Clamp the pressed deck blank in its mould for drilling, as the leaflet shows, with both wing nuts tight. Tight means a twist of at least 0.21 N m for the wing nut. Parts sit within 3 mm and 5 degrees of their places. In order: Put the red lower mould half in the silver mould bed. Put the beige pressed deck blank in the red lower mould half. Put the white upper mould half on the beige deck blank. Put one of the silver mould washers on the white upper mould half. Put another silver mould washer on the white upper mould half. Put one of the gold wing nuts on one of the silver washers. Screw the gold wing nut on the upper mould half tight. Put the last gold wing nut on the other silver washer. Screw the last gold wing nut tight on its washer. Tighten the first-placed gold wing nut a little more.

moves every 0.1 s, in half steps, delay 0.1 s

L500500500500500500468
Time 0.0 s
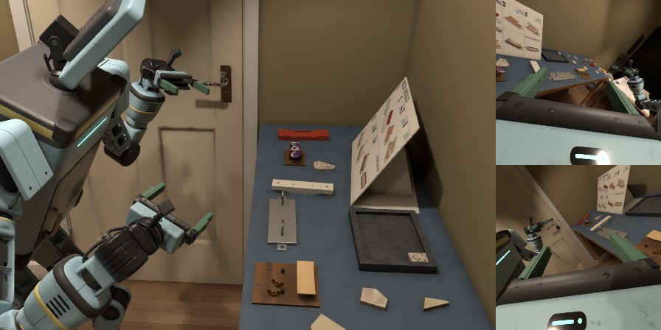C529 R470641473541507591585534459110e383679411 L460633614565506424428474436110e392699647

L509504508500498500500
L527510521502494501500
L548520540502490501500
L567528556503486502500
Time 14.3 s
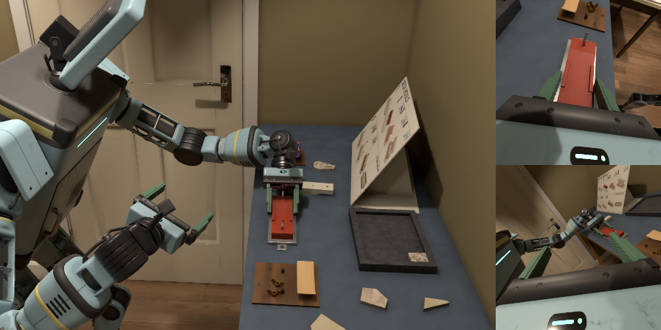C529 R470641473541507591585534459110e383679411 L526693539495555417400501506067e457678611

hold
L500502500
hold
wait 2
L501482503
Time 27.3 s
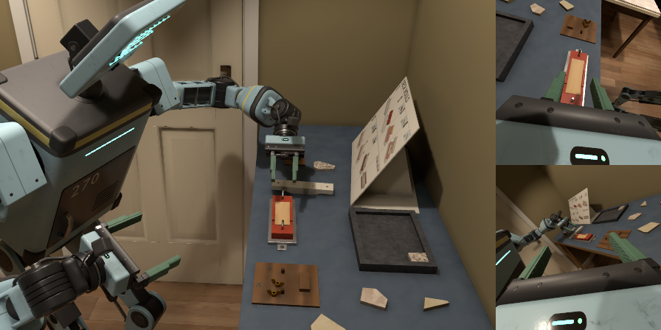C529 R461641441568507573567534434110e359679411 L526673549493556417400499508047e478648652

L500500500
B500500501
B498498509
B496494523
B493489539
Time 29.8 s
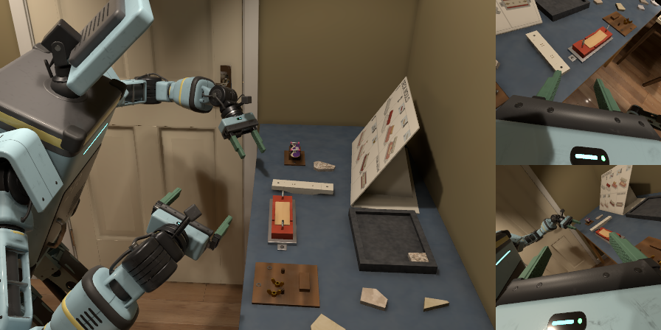C529 R479641469534507594588534466110e398679400 L509674589548556433419499442062e417652666

L580502475501442498500
L582504476501440498500
L581516478501440498500
L576536478501442498500
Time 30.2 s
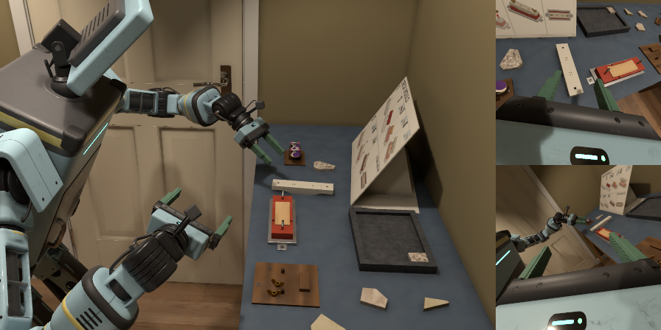C529 R479641469534507594588534466110e398679400 L526674583571556458449500414062e430662655

L560544482501452498500
L540542487500466500500
L524526495500480500500
L507514500
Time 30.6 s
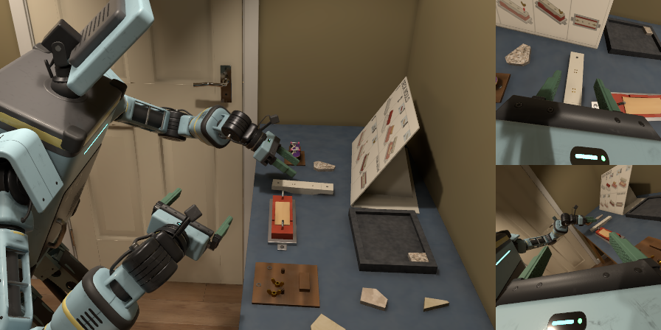C529 R479641468534507594588534466110e398679400 L539681579581556484481499402062e440674639

hold
L499502502
hold
hold
L509516501
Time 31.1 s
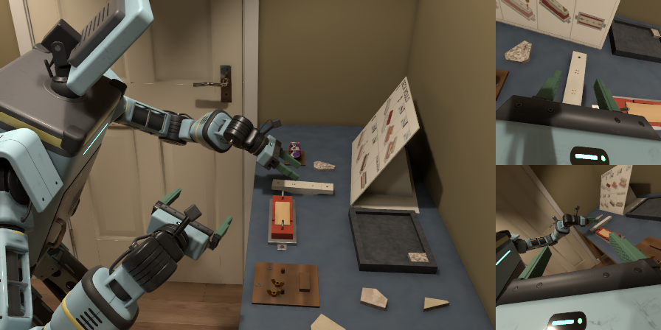C529 R479641468534507594588534466110e398679400 L540683579582556487485500401062e441675637

L516532500501500503500
L514540499
L511538497
L508536498
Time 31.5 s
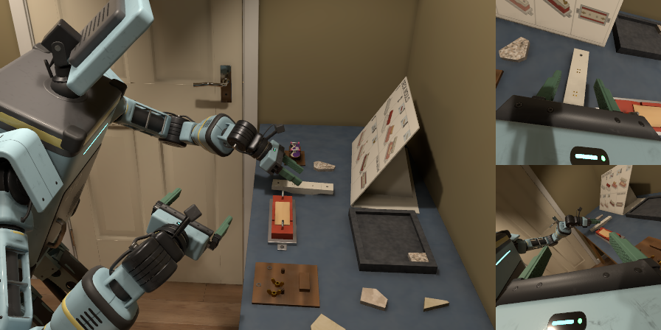C529 R479641468534507594588534466110e398679400 L543688579581557487485500401062e441677635

L507530500
hold
L500506500
hold
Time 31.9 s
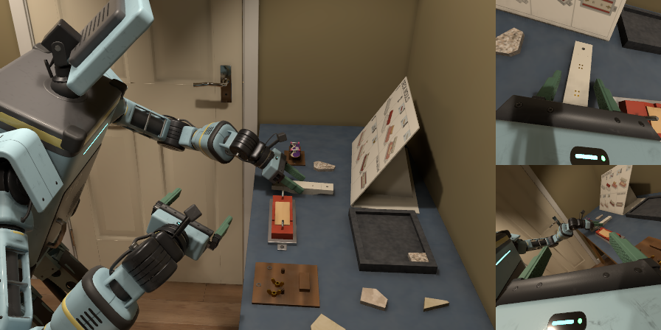C529 R479641468534507594588534466110e398679400 L544695579581557487485500401062e441679634

hold
L500500500500500500473
hold
hold
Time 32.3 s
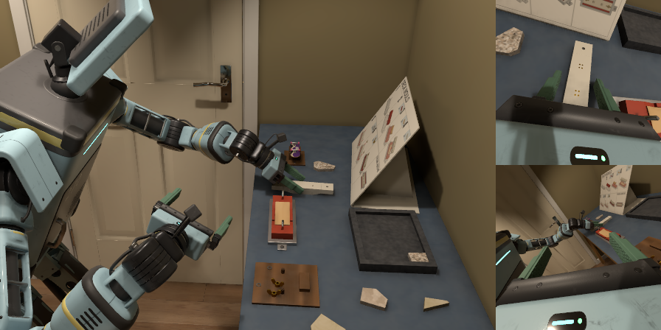C529 R479641468534507594588534466110e398679400 L544695579581557487485500401055e440679634

hold
L500496500
L500478500
L500452500500500500494
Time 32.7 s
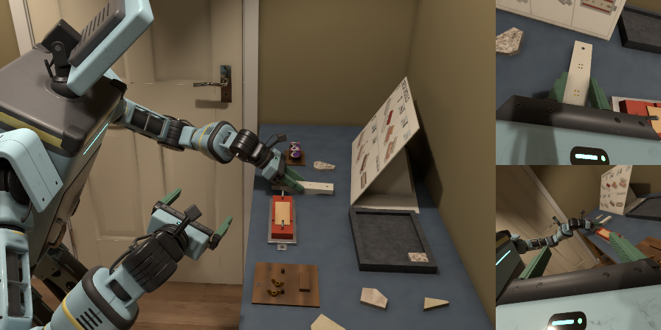C529 R479641468534507594588534466110e398679400 L544695579581557487485500401040e440679634

L501428498
L502416501e525464505
L502426501e522466506
L500446500
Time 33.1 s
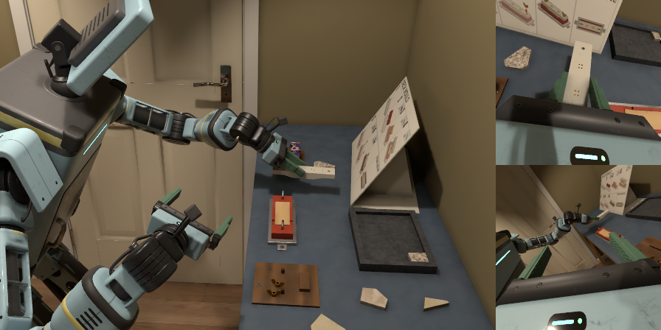C529 R479641468534507594588534466110e398679400 L544679579581557487485500401039e444674635

L499472497
hold
hold
hold
L496496491500512500500
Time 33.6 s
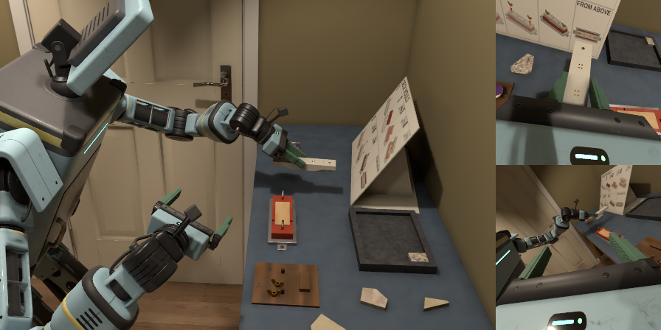C529 R479641468534507594588534466110e398679400 L544674579581557487485500401039e446671635

L489494479498524499500
L480490467498538499500
L474492457500550500500
L472492453500558500500
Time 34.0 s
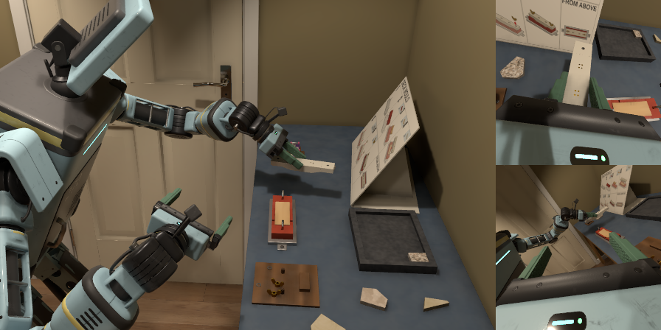C529 R479641468534507594588534466110e398679400 L542673575578557474468499405039e445669638

L470496452500560500500
L468496453498560499500
L468496453498560499500
L468500453499560502500
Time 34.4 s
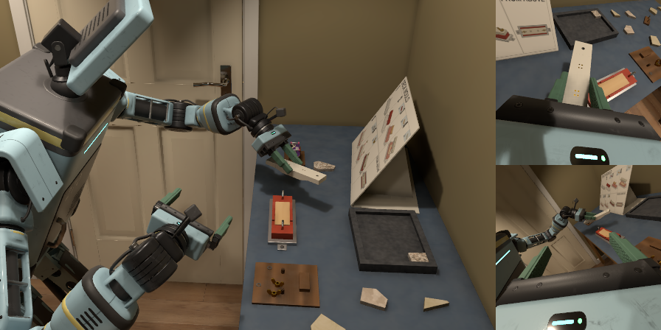C529 R479641468534507594588534466110e398679400 L535672564560557444432500427039e445665641

L466502452499560502500
L465502453498560499500
L465506458498558499500
L461512460500556500500
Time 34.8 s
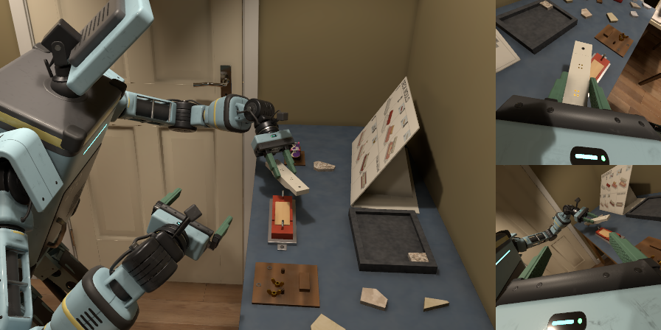C529 R479641468534507594588534466110e398679400 L528673555530556423407500464039e449664637

L459518464500552500500
L463518473500542500500
L470514484500528500500
L482508491500514500500
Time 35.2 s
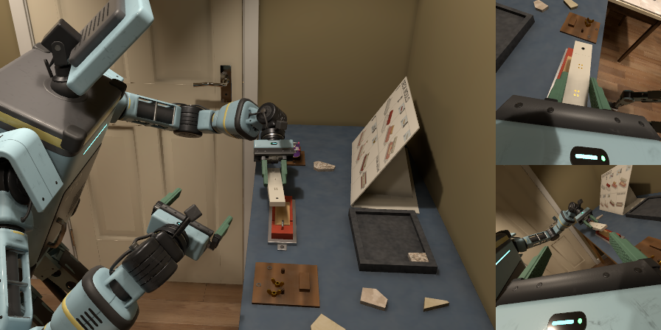C529 R479641468534507594588534466110e398679400 L520676547499556417400500501039e454665629

hold
hold
hold
L512500488
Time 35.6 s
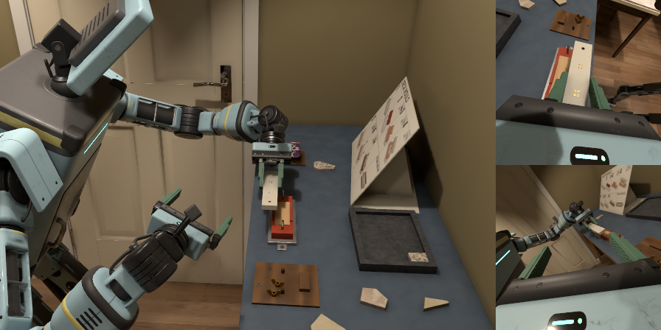C529 R479641468534507594588534466110e398679400 L517677546494556418400500507039e455665628

L524500475
L534498462
L536500459501498498500
L526510471
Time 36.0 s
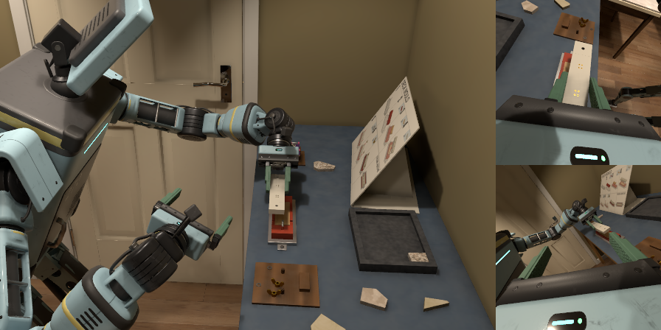C529 R479641468534507594588534466110e398679400 L523677540494556418400500507039e458664622

L513520487
L505518496
L501512498
L501508498
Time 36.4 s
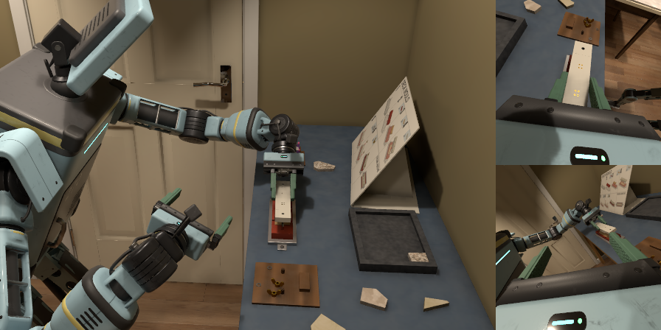C529 R479641469534507594588534466110e398679400 L526681537495557418400500506039e461664617

L499506497
L498506499
L500506500
L500506500
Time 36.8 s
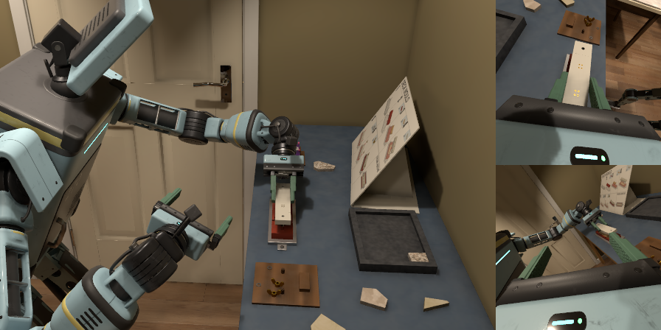C529 R479641468534507594588534466110e398679400 L526682537495556418400501506039e460665617

L498506499
L500504500
L499504502
hold
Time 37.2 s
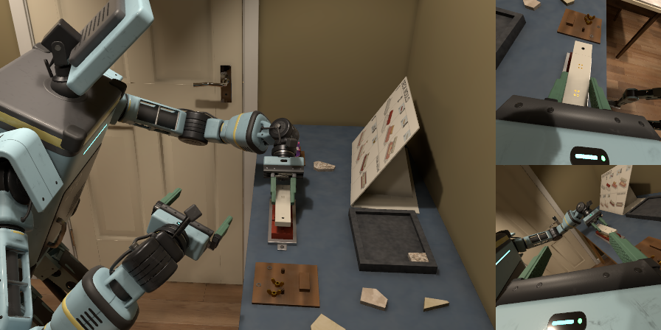C529 R479641468534507594588534466110e398679400 L526683537495557418400501506039e460665616

hold
hold
L498510499
L498522499
L497526501
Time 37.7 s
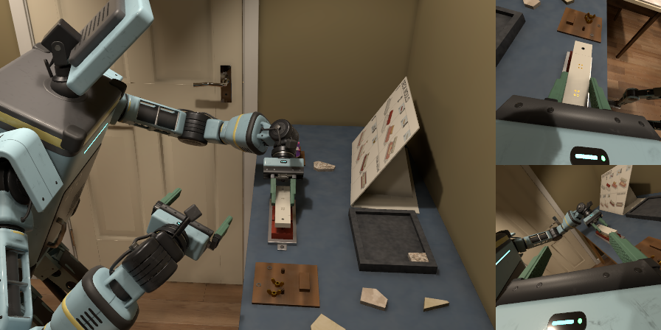C529 R479641468534507594588534466110e398679400 L526685537495557418400501507039e460666616

L497520501
L499518502
hold
hold
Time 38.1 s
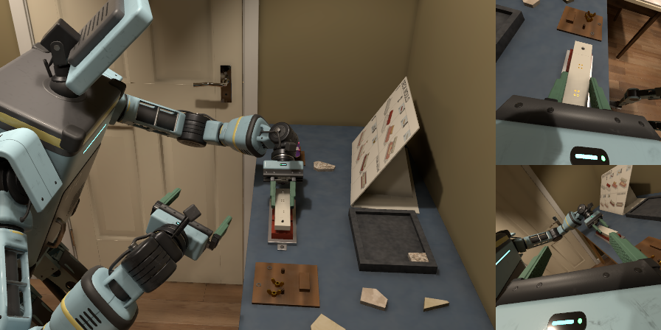C529 R479641468534507594588534466110e398679400 L526686537495556417400501507040e460667616

L500510500
L502504501
hold
L502502504
L500502504
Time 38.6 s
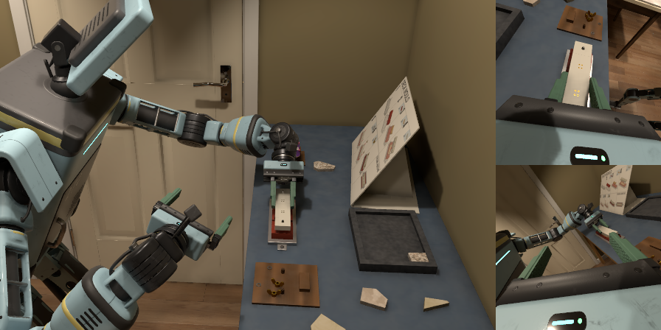C529 R479641468534507594588534466110e398679400 L526687537495556418400500506039e460667616

L496496502
L495498501
L494498499
L496498495
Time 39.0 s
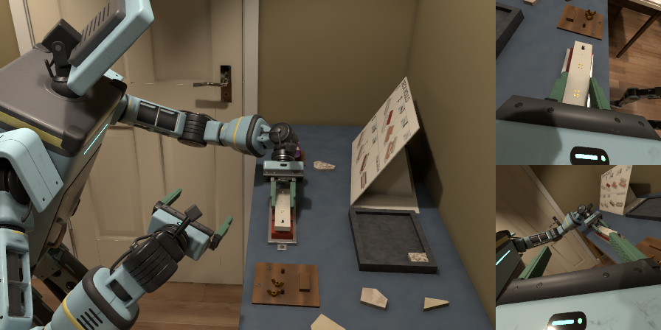C529 R479641468534507594588534466110e398679400 L526687537495557418400501507039e459667616

L497498493
L500498493
L503498495
L503498499
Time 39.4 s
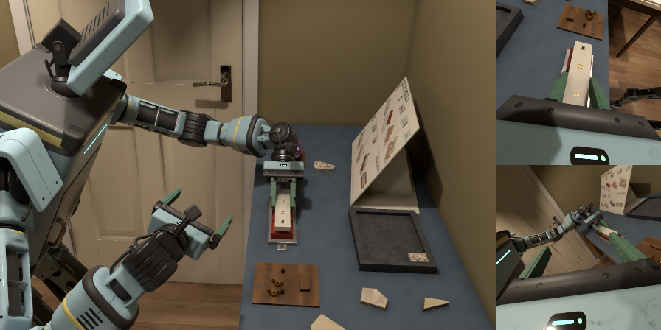C529 R479641469534507594588534466110e398679400 L526687537495557418400500506039e460666616

L503498502
L502498504
L500498504
L498498503
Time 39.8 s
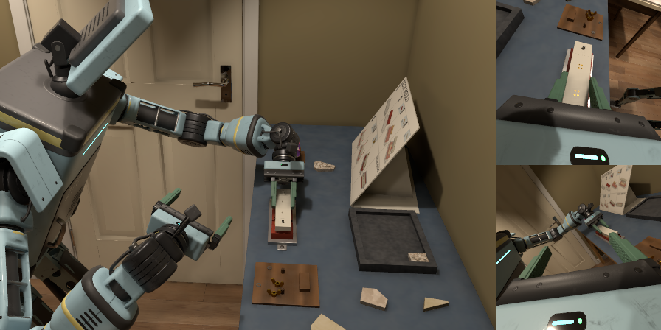C529 R479641468534507594588534466110e398679400 L526687537495557418400500507039e460666616

L496500500
hold
L498500499
L499502497
L499504497
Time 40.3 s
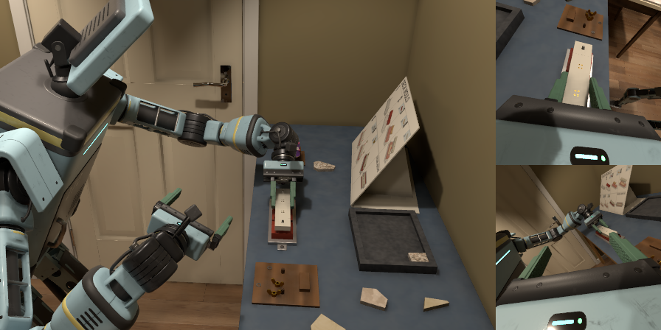C529 R479641468534507594588534466110e398679400 L526687537495557418400501506039e460666616

L500504500
hold
hold
hold
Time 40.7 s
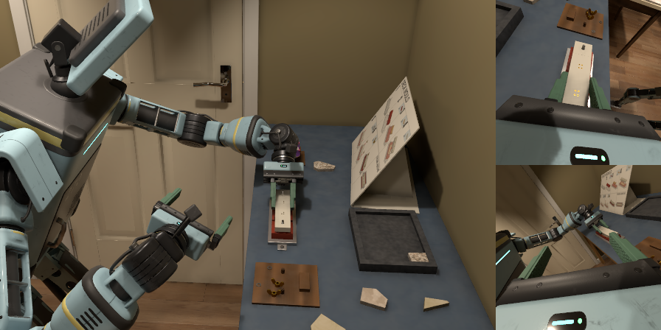C529 R479641468534507594588534466110e398679400 L526687537495557418400500506039e460667616

L498504499
L498510499
hold
hold
hold
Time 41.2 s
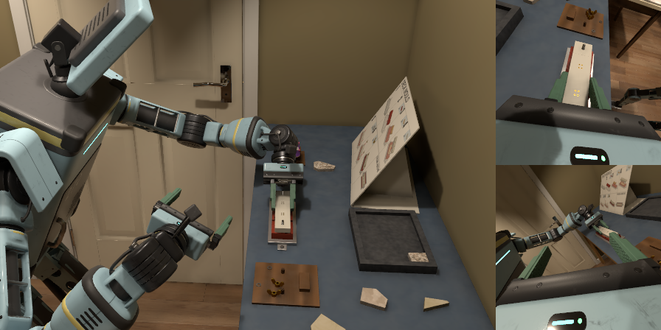C529 R479641468534507594588534466110e398679400 L526688537495556417400501506039e459667616

L500504500502500501513
hold
hold
L500500500
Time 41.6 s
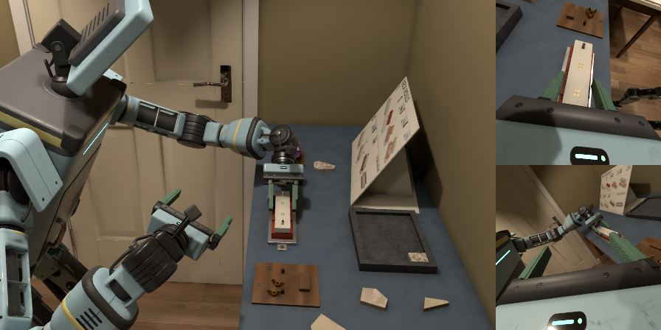C529 R479641468534507594588534466110e398679400 L526689537495556417400501506052e459667616

hold
hold
L501480505
L500456507500498500500
L498440499500494500500
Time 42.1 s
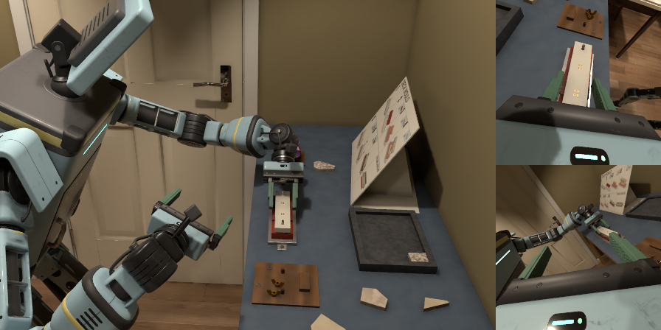C529 R479641468534507594588534466110e398679400 L526686537495557418400501506052e460667616

L493442480500488500500
L485468440500476500500
L474498403500464500500
L469508384500458500500e494532475
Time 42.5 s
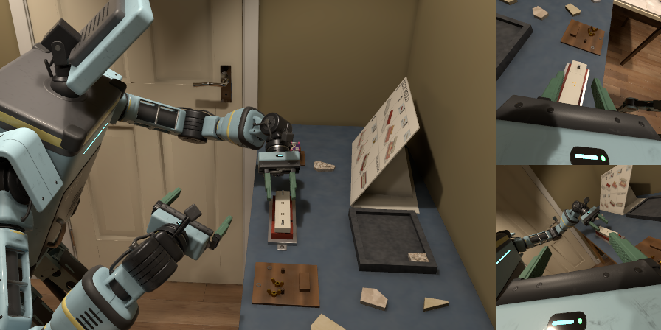C529 R479641469534507594588534466110e398679400 L523677529506557418400500493052e460665619

L470502382498458499500e501526459
L470500382498458499500e507522441
L469498384500456500500e507522422
L468504386500456500500
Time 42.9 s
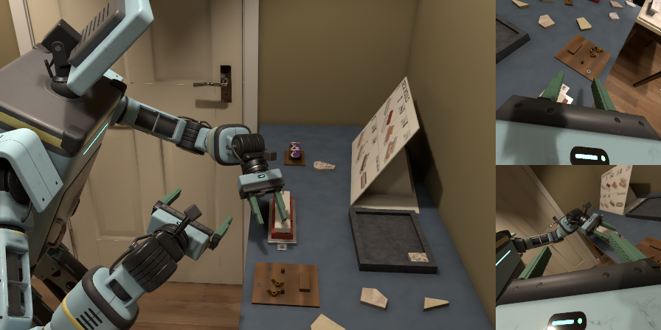C529 R479641468534507594588534466110e398679400 L516678504531557424407500462052e460670610

L469508388498456499500
L472522399500460500500
L476536416500466500500
L482536440501476498500
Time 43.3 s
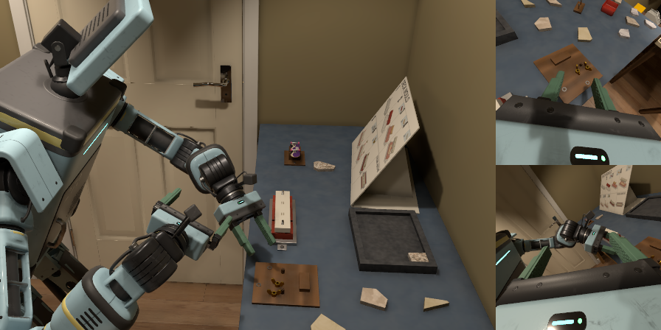C529 R479641468534507594588534466110e398679400 L510681481552556436423499437052e459676588

L489530463501484498500
L496518484
hold
hold
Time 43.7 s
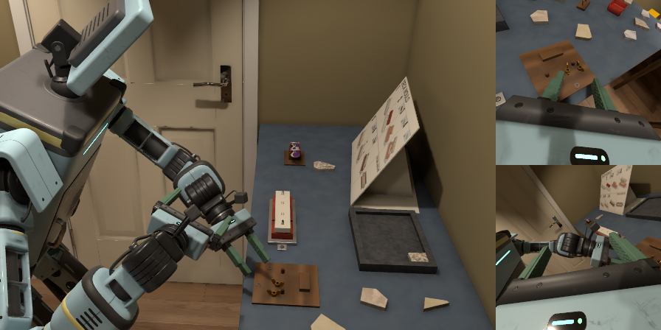C529 R479641468534507594588534466110e398679400 L508686474559556442429500429052e455680576

L502506497499500502466
L505514491
L507518488
L506520490
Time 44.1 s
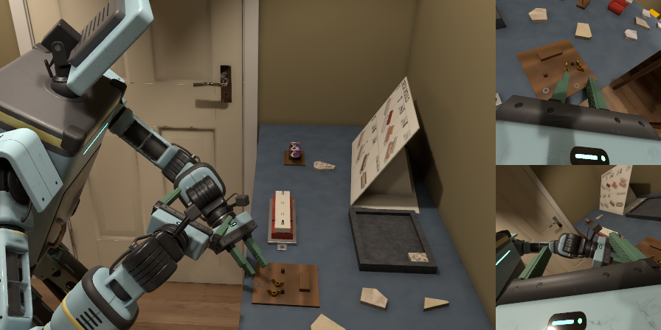C529 R479641468534507594588534466110e398679400 L508687473558556441429499429032e454680576

L504526493e498500499
L502530497e503498507
L502528501e507496509
L502522501e505498508
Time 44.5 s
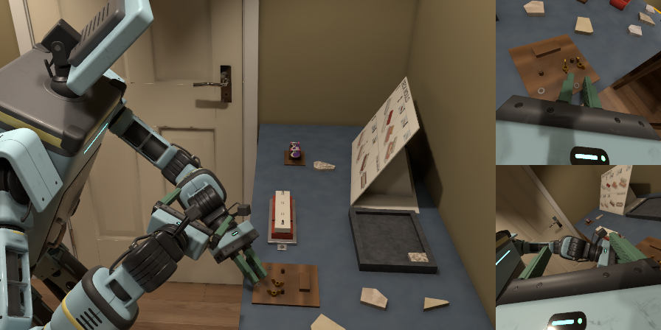C529 R479641468534507594588534466110e398679400 L509694471558556441429499429018e454680575

L500508500e502498504
Le501498503
hold
hold
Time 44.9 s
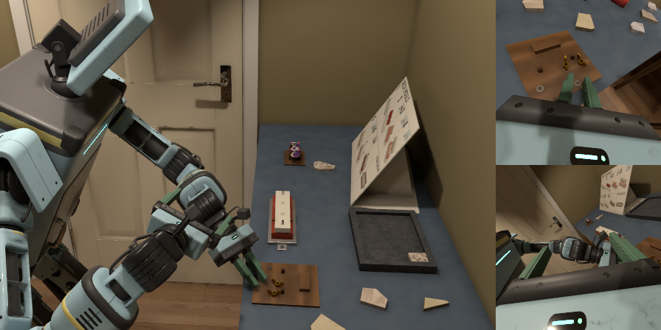C529 R479641468534507594588534466110e398679400 L509695471558556441429499429018e455680576

L502504501499500502491
hold
hold
L500504500
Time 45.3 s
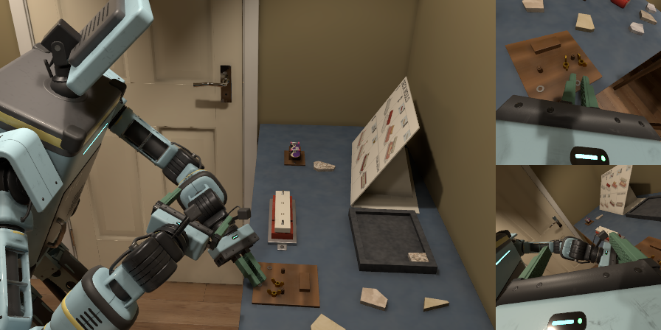C529 R479641468534507594588534466110e398679400 L509695471558556441429498429011e455680576

L500502500
L500492500
L500482500
L501466498
L499460497
L500464500
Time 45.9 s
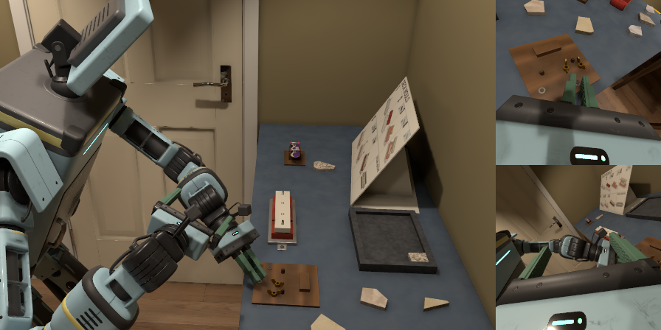C529 R479641468534507594588534466110e398679400 L509692471558556441429498429011e456678576

L500474500
L500484500
hold
hold
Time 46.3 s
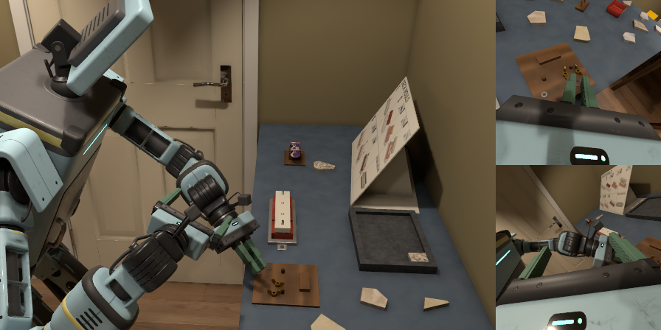C529 R479641468534507594588534466110e398679400 L509686471558556441429498429011e457676575

hold
L518492513500496500500
L538482530500494500500
L558472555500490500500
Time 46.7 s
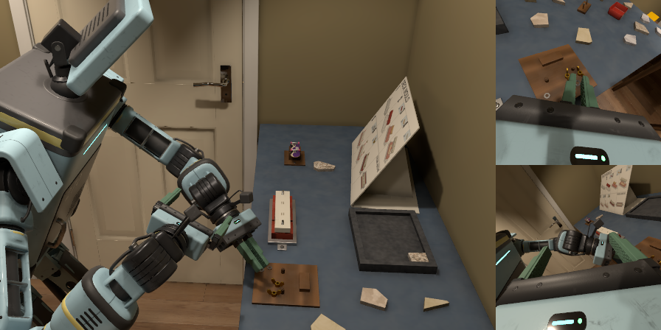C529 R479641468534507594588534466110e398679400 L510685472558556441430498429011e458675576

L563468577502486501500
L551472602502480501500
L532482622502478501500
L516494630502476501500
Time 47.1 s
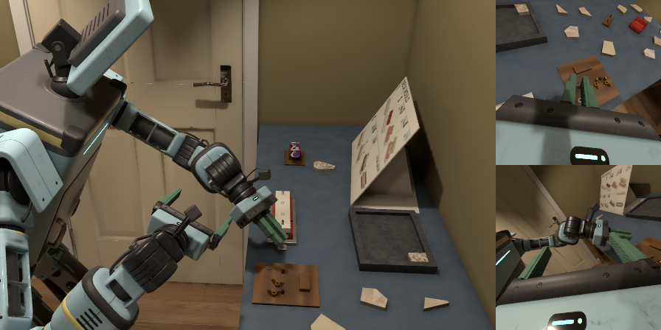C529 R479641468534507594588534466110e398679400 L523678491565557450439499420011e461672585

L512498633502476501500e488508591
L510502632502476501500
L510502632503476502500
L509502633502476504500
